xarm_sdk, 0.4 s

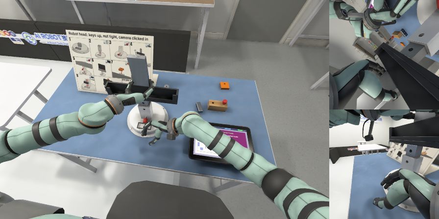R 349 128 65, -50 50 -71, 70 71 0, 35, tips 12 15 104, 18 63 106, 4 63 105. L 482 160 241, 100 0 -4, 0 100 1, 50, tips 13 -7 105, 18 -70 105, 3 -70 105. Base. Camera 125 14 632, 55 10 -83, 16 -99 -2
right.set_servo_cartesian([348.9, 128.2, 65.2, -179.9, -45.1, 135.1])
right.set_gripper_position(371)
right.move_thumb(12.4, 15.5, 104.5)
right.move_index(17.9, 63.3, 105.6)
right.move_middle(3.7, 63.3, 105.1)
left.set_servo_cartesian([482.4, 160.3, 241.0, 163.5, 87.8, 163.3])
left.set_gripper_position(528)
left.move_thumb(13.4, -7.4, 104.6)
left.move_index(18.2, -69.8, 105.4)
left.move_middle(3.5, -70.3, 105.4)
base.move(0.0, 0.0, 0.0)

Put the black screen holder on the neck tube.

right.set_servo_cartesian([348.7, 128.0, 65.2, -179.9, -45.0, 135.1])
right.set_gripper_position(370)
right.move_thumb(12.5, 15.2, 104.5)
right.move_index(17.9, 63.2, 105.7)
right.move_middle(3.7, 63.0, 105.0)
left.set_servo_cartesian([482.3, 160.6, 236.1, 162.9, 87.8, 162.7])
left.set_gripper_position(367)
left.move_thumb(12.9, -41.4, 96.5)
left.move_index(17.2, -47.4, 100.8)
left.move_middle(3.5, -58.9, 103.0)
base.move(0.0, 0.1, 0.0)
